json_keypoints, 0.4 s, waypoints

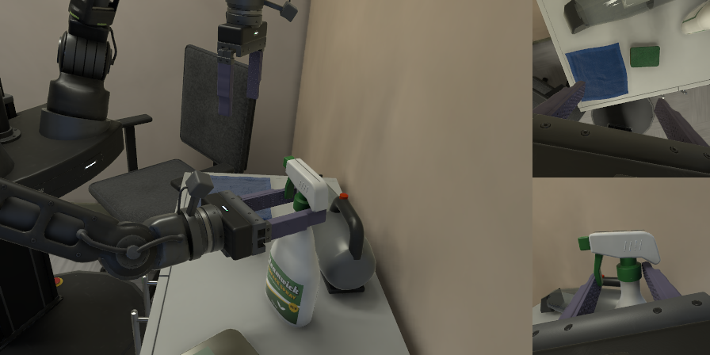R 718 -49 206, 60 80 0, 79 -60 12, 65. L 516 134 279, 0 0 -100, 0 -100 0, 110. Camera 846 -559 539, -31 82 -49, 92 39 8
{"right": {"points": [646.0, -145.0, 205.6, 684.4, -23.7, 200.5, 752.1, -74.7, 210.6]}, "left": {"points": [515.9, 133.8, 398.7, 515.9, 68.9, 278.6, 515.8, 198.9, 278.7]}}

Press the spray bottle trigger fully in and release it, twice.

{"right": {"points": [647.7, -146.9, 202.8, 697.9, -34.5, 199.5, 741.7, -67.5, 206.3]}, "left": {"points": [516.3, 133.8, 398.2, 516.4, 68.8, 278.1, 516.3, 198.8, 278.2]}}
